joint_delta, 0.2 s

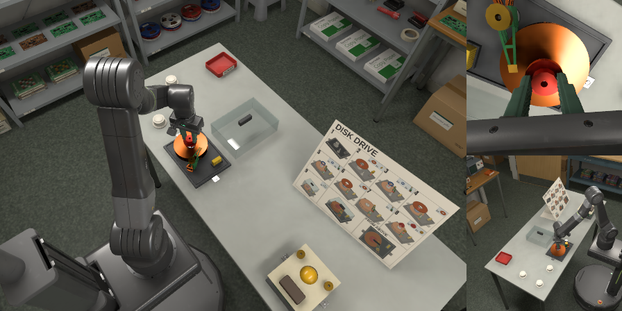R joints -47 33 100 0 46 -164, 395 262 89, 0 -1 -100, -52 85 0, 31. Torso joints 492. Base. Camera 81 -389 1100, 33 41 -85, 79 -62 1

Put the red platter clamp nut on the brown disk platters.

R500510504500486501487 B500500500
